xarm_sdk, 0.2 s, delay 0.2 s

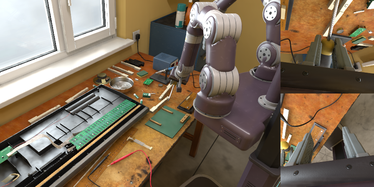R 432 -293 1041, 0 0 -100, -54 -84 0, 60. L 441 -43 883, 51 -31 -80, 77 59 25, 26. Base. Camera -272 793 1553, 63 -52 -57, -62 -79 4
right.set_servo_cartesian([431.6, -293.1, 1041.2, 180.0, 0.2, -32.8])
right.set_gripper_position(541)
left.set_servo_cartesian([441.5, -43.1, 883.0, 162.4, 32.7, 117.9])
left.set_gripper_position(231)
base.move(0.0, 0.0, 0.0)

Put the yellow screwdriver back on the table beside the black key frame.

right.set_servo_cartesian([431.7, -293.2, 1041.1, 180.0, 0.1, -32.8])
left.set_servo_cartesian([438.5, -41.9, 858.0, 167.8, 18.3, 113.9])
left.set_gripper_position(142)
base.move(0.0, -0.1, 0.0)
